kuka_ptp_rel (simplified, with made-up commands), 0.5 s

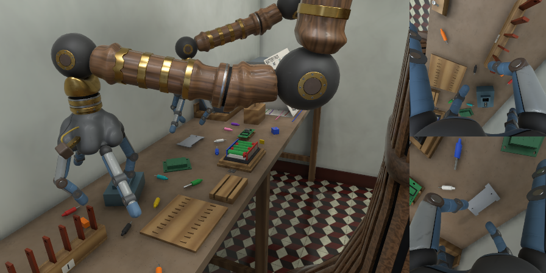R joints 42 43 -94 74 45 -76 39, 657 -181 92, -1 0 -100, 100 2 -1, 64, tips 0 -42 173, 144 0 159, 0 42 173, -146 0 157. L joints 12 3 11 101 0 -103 -134, 523 419 158, 1 0 -100, 36 93 0, 71, tips 0 45 179, 146 0 158, 0 -45 179, -144 0 160. Torso joints 634. Base. Camera 35 820 513, 46 -80 -39, -88 -47 -5

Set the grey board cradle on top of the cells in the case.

R: PTP_REL {A1 -5.14, A2 -1.08, A3 2.02, A4 -7.91, A5 0.46, A6 4.51, A7 1.57}
R: GRIP(63.6)
L: GRIP(70.8)
